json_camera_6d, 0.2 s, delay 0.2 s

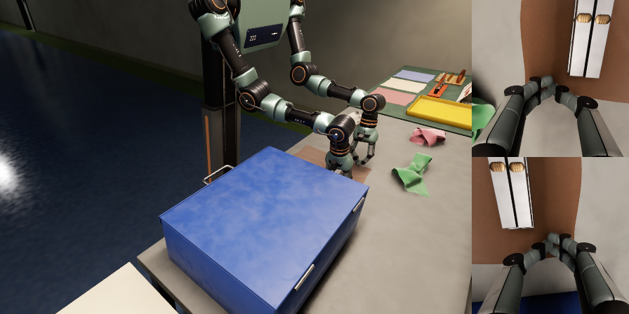R 361 99 985, 17 79 59, 74 29 -60, 0, tips 0 -4 145, 12 4 147, -12 4 147. L 495 18 1112, -6 93 37, -76 -28 59, 0, tips 0 4 145, 12 -4 146, -12 -4 146. Base. Camera 1458, 0 -84 -54
{"right": {"position": [0.361, 0.099, 0.985], "rotation": [0.647, -0.543, 0.535, 0.743, 0.292, -0.602], "gripper": 0.000, "thumb": [0.000, -0.004, 0.145], "index": [0.012, 0.004, 0.147], "middle": [-0.012, 0.004, 0.147]}, "left": {"position": [0.495, 0.018, 1.112], "rotation": [-0.652, 0.245, -0.718, -0.756, -0.284, 0.590], "gripper": 0.000, "thumb": [0.000, 0.004, 0.145], "index": [0.012, -0.004, 0.146], "middle": [-0.012, -0.004, 0.146]}, "base": [0.000, 0.000, 0.000]}

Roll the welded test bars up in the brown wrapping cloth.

{"right": {"position": [0.363, 0.100, 0.983], "rotation": [0.647, -0.543, 0.536, 0.743, 0.292, -0.602], "gripper": 0.022, "thumb": [0.000, -0.025, 0.147], "index": [0.012, 0.022, 0.148], "middle": [-0.012, 0.024, 0.148]}, "left": {"position": [0.497, 0.019, 1.112], "rotation": [-0.652, 0.245, -0.718, -0.756, -0.284, 0.590], "gripper": 0.019, "thumb": [0.000, 0.024, 0.146], "index": [0.012, -0.022, 0.148], "middle": [-0.012, -0.022, 0.147]}, "base": [0.000, 0.000, 0.000]}
